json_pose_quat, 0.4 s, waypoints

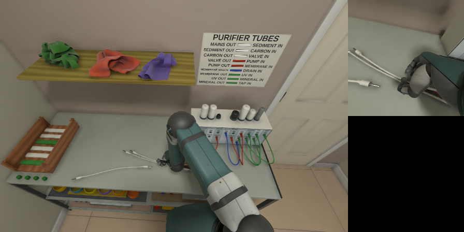R 484 272 828, -3 51 -86, 97 -18 -15, 8, tips 18 30 106, 18 64 108, 7 44 74. Base. Head 2 48. Camera 19 176 1794, 67 2 -74, 4 -100 0
{"arm": {"position": [0.484, 0.272, 0.828], "rotation": [0.220, -0.752, -0.602, -0.153], "gripper": 0.008, "thumb": [0.018, 0.030, 0.106], "index": [0.018, 0.064, 0.108], "middle": [0.007, 0.044, 0.074]}, "base": [0.000, 0.000, 0.000], "head": [0.036, 0.839]}

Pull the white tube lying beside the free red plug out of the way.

{"arm": {"position": [0.483, 0.282, 0.800], "rotation": [0.207, -0.732, -0.633, -0.145], "index": [0.018, 0.064, 0.107], "middle": [0.007, 0.044, 0.075]}}
